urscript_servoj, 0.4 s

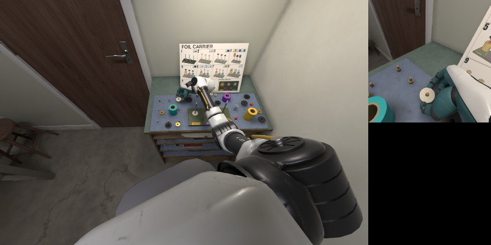R joints 28 17 70 50 -64 -2, 589 -247 31, -1 55 -84, 100 3 0, 19, tips 15 23 124, 16 70 125, 7 44 68, -10 41 61, -22 40 55. Torso joints 404. Base. Camera 59 -33 672, 47 -22 -86, -42 -91 0
servoj([0.4877, 0.2926, 1.2185, 0.8678, -1.1093, -0.0354])
rq_move(205)
set_thumb([0.015, 0.023, 0.124])
set_index([0.016, 0.070, 0.125])
set_middle([0.007, 0.044, 0.068])
set_ring([-0.010, 0.041, 0.061])
set_little([-0.022, 0.040, 0.055])
set_torso([0.404])
set_base([0.000, 0.000, 0.0000])

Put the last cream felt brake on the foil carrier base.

servoj([0.4773, 0.3271, 1.3339, 0.8745, -1.1902, 0.0378])
rq_move(244)
set_thumb([0.015, 0.027, 0.124])
set_index([0.016, 0.066, 0.125])
set_middle([0.007, 0.044, 0.069])
set_little([-0.021, 0.040, 0.055])
set_base([0.000, 0.000, 0.0001])
